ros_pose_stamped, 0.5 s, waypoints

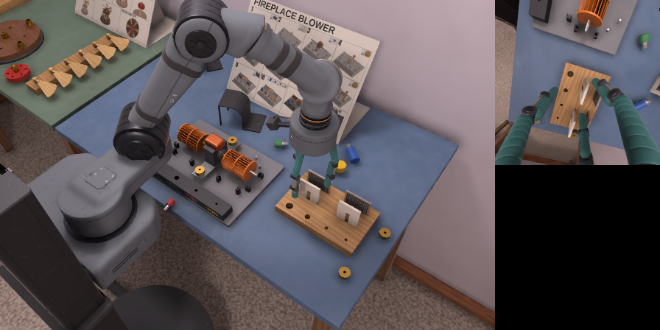R 435 -274 115, -1 1 -100, 50 87 1, 81. Base. Camera -144 -595 940, 49 43 -76, 63 -78 -3
pose: {position: {x: 0.4353, y: -0.2740, z: 0.1154}, orientation: {x: -0.257, y: -0.967, z: -0.005, w: 0.005}}
gripper: {position: 0.0814}
base: {forward: 0.0000, left: 0.0000, turn_left: 0.000}

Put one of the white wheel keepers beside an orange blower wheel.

pose: {position: {x: 0.4332, y: -0.2752, z: 0.0839}, orientation: {x: -0.256, y: -0.967, z: -0.002, w: -0.001}}
